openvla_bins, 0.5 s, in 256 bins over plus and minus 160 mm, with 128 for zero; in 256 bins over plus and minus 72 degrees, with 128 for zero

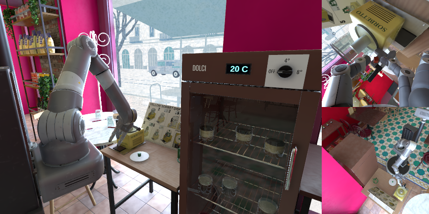R -252 142 1239, -25 34 91, -46 78 -42, 24, tips 0 -25 176, 30 122 160, 0 23 178, -30 124 157. Base. Camera 639, -1 -97 -26

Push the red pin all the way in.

127 131 128 139 124 130 35 128 130 128 128 128 128 128 126 128 128 128 128 128 128 128
